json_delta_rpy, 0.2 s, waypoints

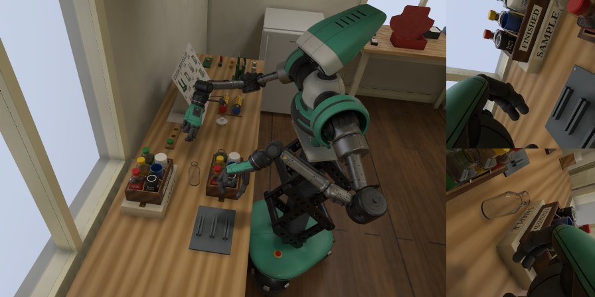R 559 -54 137, 41 -4 -91, 5 100 -2, 39, tips 15 20 124, 23 74 125, 6 74 125, -10 41 66, -22 39 59. L 421 338 193, 23 41 -88, -87 50 0, 38, tips 15 -20 124, 23 -73 125, 6 -73 125, -10 -40 66, -22 -39 59. Base. Camera 577 1094 1061, -11 -75 -66, -99 11 5

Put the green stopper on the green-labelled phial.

{"right": {"position": {"x": 36.0, "y": -43.6, "z": -20.6}, "rotation": {"roll": 0.3, "pitch": 0.4, "yaw": -0.5}, "thumb": {"thumb_x": 0.2, "thumb_y": -0.7, "thumb_z": 0.0}, "index": {"index_x": -0.2, "index_y": -0.5, "index_z": -0.1}, "middle": {"middle_x": 0.0, "middle_y": -0.3, "middle_z": 0.5}, "ring": {"ring_x": -0.1, "ring_y": 0.0, "ring_z": 0.2}, "little": {"little_x": 0.2, "little_y": -0.2, "little_z": 0.1}}, "left": {"position": {"x": 0.0, "y": -0.1, "z": 0.0}, "thumb": {"thumb_x": 0.3, "thumb_y": 0.0, "thumb_z": 0.0}, "middle": {"middle_x": 0.0, "middle_y": 0.7, "middle_z": -0.1}, "ring": {"ring_x": 0.0, "ring_y": 0.0, "ring_z": -0.7}, "little": {"little_x": 0.2, "little_y": -0.1, "little_z": -0.6}}, "base": {"forward": -0.1, "left": -0.1, "turn_left": 0.0}}
